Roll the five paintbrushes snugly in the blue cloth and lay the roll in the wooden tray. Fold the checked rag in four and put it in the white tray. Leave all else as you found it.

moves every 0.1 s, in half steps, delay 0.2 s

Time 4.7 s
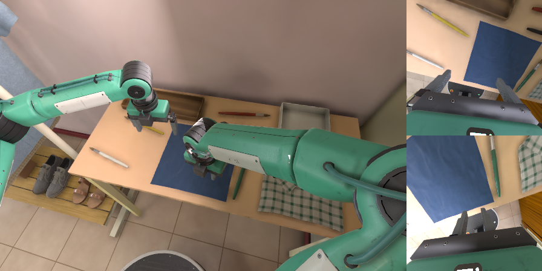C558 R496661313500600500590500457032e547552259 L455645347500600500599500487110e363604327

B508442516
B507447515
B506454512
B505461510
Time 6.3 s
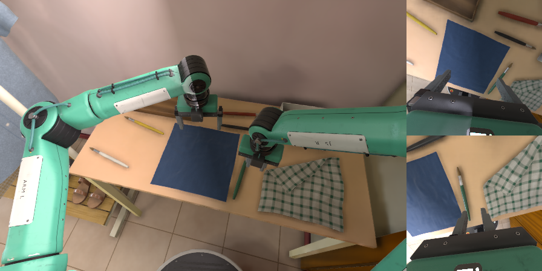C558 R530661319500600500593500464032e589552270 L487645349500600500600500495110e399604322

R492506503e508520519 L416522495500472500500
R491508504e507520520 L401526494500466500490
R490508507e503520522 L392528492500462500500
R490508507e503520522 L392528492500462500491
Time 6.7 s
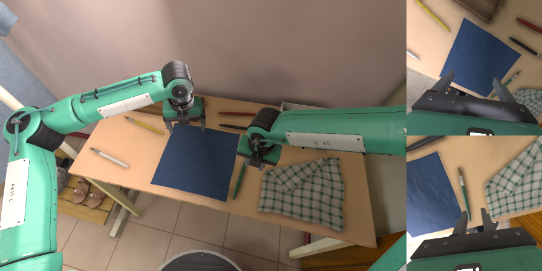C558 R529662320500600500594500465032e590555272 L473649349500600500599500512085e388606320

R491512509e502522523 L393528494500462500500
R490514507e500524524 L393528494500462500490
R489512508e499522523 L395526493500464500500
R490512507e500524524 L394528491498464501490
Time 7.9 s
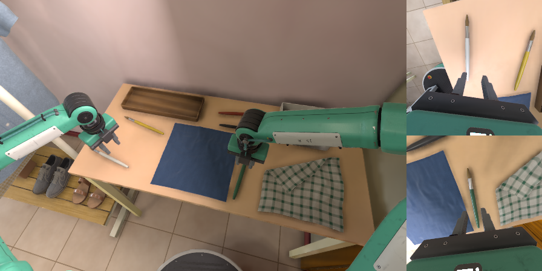C558 R523670326500600500593500464032e592567284 L403668345501600500556499583032e334618285

R500502500e503512508 L476504497
Re501506504 L493500497500498500500
hold
hold
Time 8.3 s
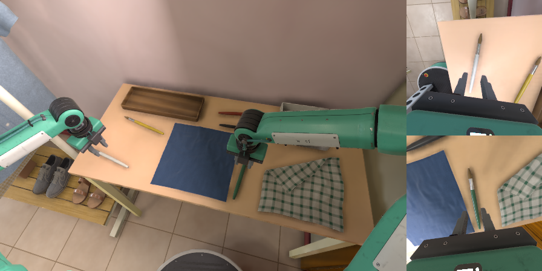C558 R523671326500600500593500464032e593571286 L393671345500600500546500589032e329619277

hold
hold
R503498498 L503496498
L505494497
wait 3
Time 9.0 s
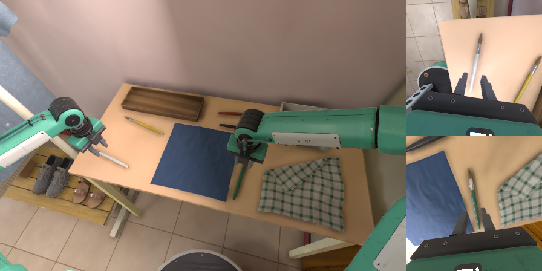C558 R523671326500600500593500464032e594571286 L393671345500600500546500589032e329619277

R504524499e513534515 L496520501
R508548501e526566526 L491542504
R509560503500502500500e527580528 L491552504
R504556502e522576524 L496550501
R502550499e509556520 L499544498
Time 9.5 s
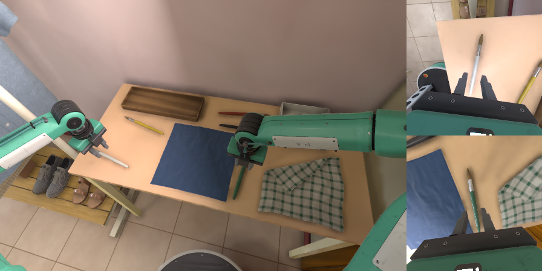C558 R524676327500600500593500464032e597578288 L392676345500600500545500589032e329620277

R500542497e501534516 L500538497
R502522499 L500522497
R502506499
hold
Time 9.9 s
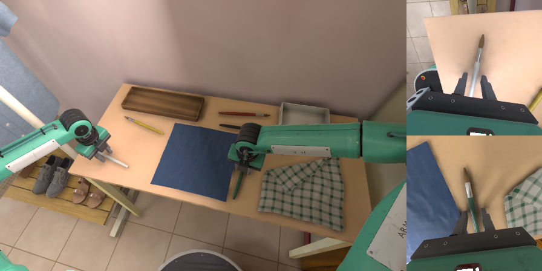C558 R524688327500600500593500463032e599590292 L391686346500600500546500589032e329624277

R500498497501500502468 L502496499500500500468
hold
hold
hold
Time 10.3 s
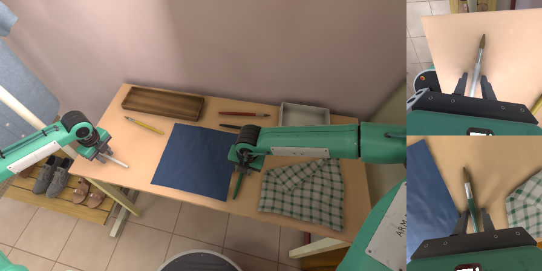C558 R524689327500600500593500463022e599591293 L391687346500600500546500589031e329624277

hold
hold
R500470497
R496442501
R468440510500498500500
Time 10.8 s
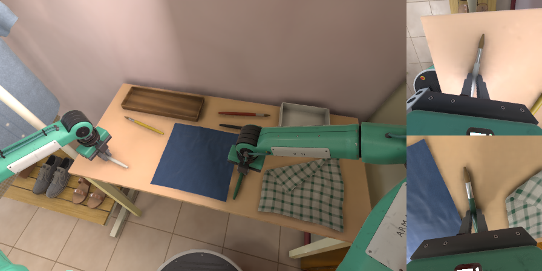C558 R524689327500600500593500463012e600591293 L391687346500600500546500589012e329624277

R437454522499494498500e444476532
R416476529499492498500e419482549
R408492532500492500500
R408498532501492502500
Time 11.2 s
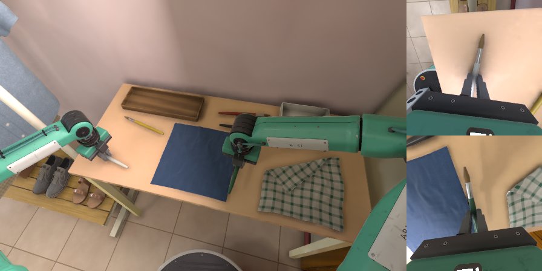C558 R517677330500600500594500465012e594585294 L392687345500600500546500589012e329624277

R408500532501492502500
R408502532501492502500
R412508532501492502500e414518538
R436530523e429522530
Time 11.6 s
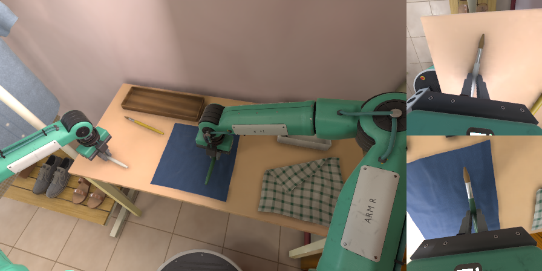C558 R497677337501600499596499471012e576586305 L391687346500600500546500589012e329624277

R463546514 L502492499
R485548506 L503468498
R497538500503500500510 L510442498501504502500
R500520497503500500508 L540440499500520500500
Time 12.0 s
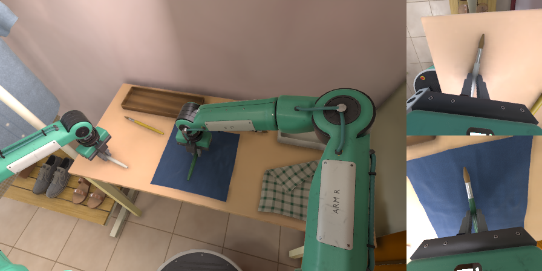C558 R482683343500600500597500474012e561591311 L391687346500600500546500589012e329624277

R500504497500500500500 L572454499500538500500
L594476498500548500500e545488561
R504494499 L602492500500552500500
R504464499 L605498500500552500500
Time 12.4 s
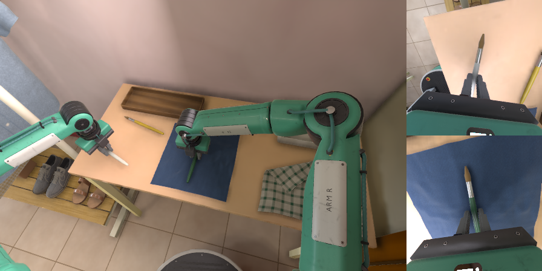C558 R481688343500600500597500474020e560594313 L400676346500600500559500581012e332621282

R507434503500504500500e509464489 L605498497500552500500
R526434513500524500500 L605498497502554499500
R552450529501546502504 L607498499500554497500
R574472543501564502500 L607498499499554498500
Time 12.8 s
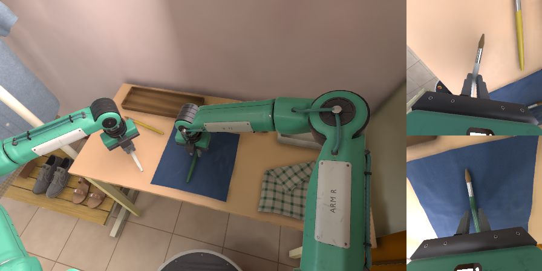C558 R482681344500600500596500473020e561590311 L422675346500600500585501552012e344620296

R584486551500574500505 L607498499500554500500
R588490553500580500500e534492486 L607498499502554499500e585498553
R585492553500578500500e530492487 L601500498502550499500e584496547
R584490551500576500500e528498488 L594516498502546499500e582508540
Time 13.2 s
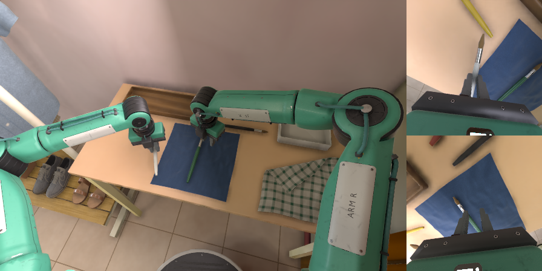C558 R496674353500600500575500434027e570586307 L446675346500600499599500512012e361620309

R585490553500576500504e525502490 L581538497500538500500
R585490553500576500500 L552550498500522500500
R579492550502572499500e528526498 L528550498
R560494536502558499500e523530501 L524532493
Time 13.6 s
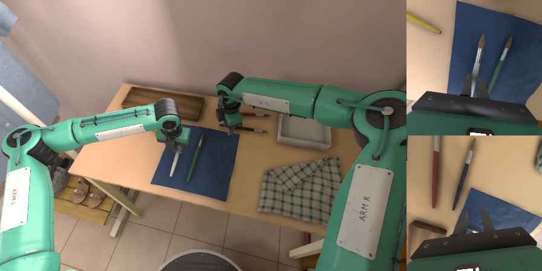C558 R515673365500600499524499403031e577585304 L466679346500600500597500478012e378621318

R542496525500538500500e510516500 L535510488502500499510
R521496510502518499500 L525500490500500500509
R506496501502506499500 L508498494500500500500
hold
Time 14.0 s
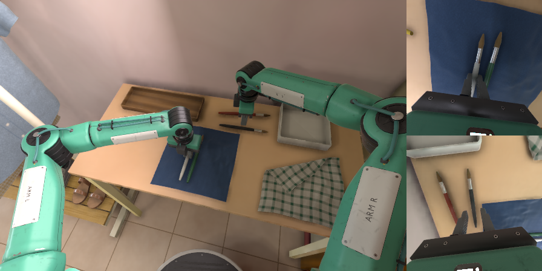C558 R529672374500600499481499402031e582588303 L474686345500600500597500475015e384625320

hold
hold
hold
hold
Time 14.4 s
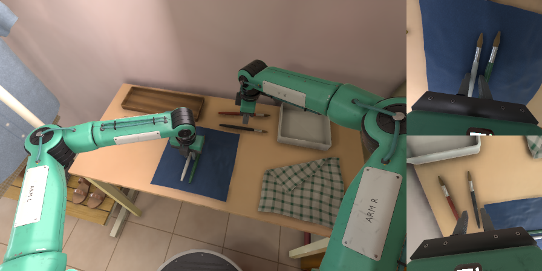C558 R530671374500600500478500402031e582588303 L475686345500600500597500474021e385626321

hold
R496498498 L497498500
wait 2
L499500498
hold
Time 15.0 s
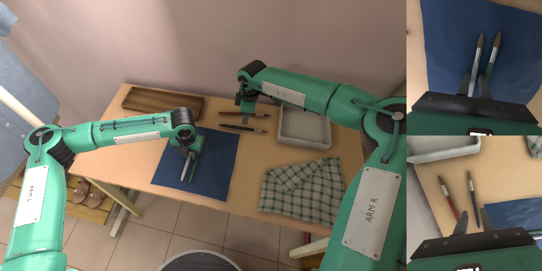C558 R529672374500600500478500402031e582588303 L475686345500600500597500474021e385625321

L499492498
L499464498
L494436502500496500500
L471430518500480500500
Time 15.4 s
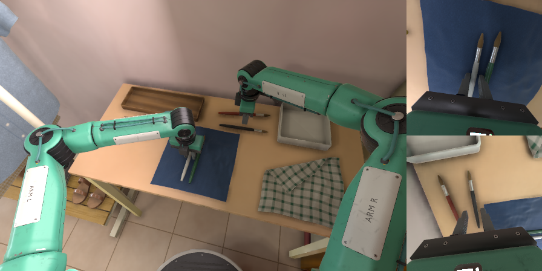C558 R529672374500600500478500402031e582588303 L474686345500600500597500474021e385625321

L446444538500460500504
L426466554500444500500e457482484
L414486562500436500500e449490479
L408494564500432500500e451496478
